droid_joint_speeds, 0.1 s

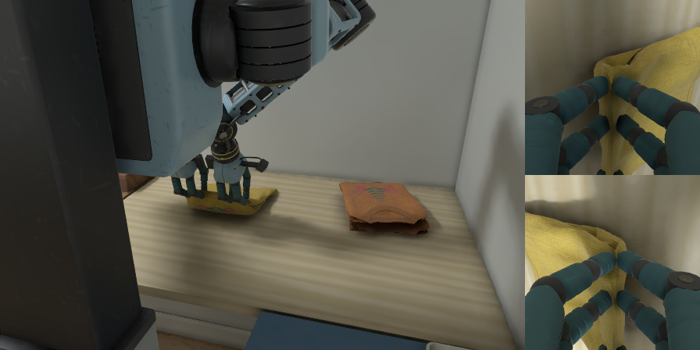R joints 100 16 -133 123 -131 62 124, 380 -65 71, 40 -1 -92, -92 2 -40, 0, tips 19 -5 131, 19 11 133, -19 10 132, -19 -7 131. L joints 77 27 -112 121 -140 78 105, 383 49 71, 40 -1 -92, 92 -2 40, 0, tips 19 7 131, 19 -9 132, -19 -9 131, -19 9 132. Torso joints 756. Base. Camera -401 -365 465, 89 27 -38, 28 -96 -2

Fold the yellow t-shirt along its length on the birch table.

[-0.06, -0.08, -0.08, 0.01, -0.11, 0.01, 0.16, 1.00, 0.000, 0.000, 0.000, 0.000, 0.000, 0.000, 0.000, 0.000, 0.000, 0.000, 0.000, 0.000, -0.11, -0.05, -0.10, 0.00, -0.23, 0.02, 0.13, 1.00, 0.000, 0.000, 0.000, 0.000, 0.000, 0.000, 0.000, 0.000, 0.000, 0.000, 0.000, 0.000, -0.004, 0.000, 0.000, 0.00]
